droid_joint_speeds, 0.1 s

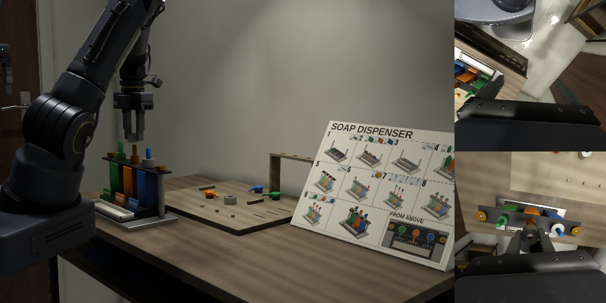R joints -3 30 19 96 -31 66 -130, 462 -123 998, 0 0 -100, -24 -97 0, 35. L joints -25 -8 -8 110 -20 84 20, 311 231 1123, 0 0 -100, 0 100 0, 110. Torso joints 519. Base. Camera -790 -903 1192, 92 37 -16, 37 -93 0

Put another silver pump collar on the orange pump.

[0.02, 0.02, -0.01, 0.02, -0.02, -0.05, 0.00, 0.73, 0.00, 0.00, 0.00, 0.00, 0.00, 0.00, 0.00, 0.00, 0.000, 0.000, 0.000, 0.00]
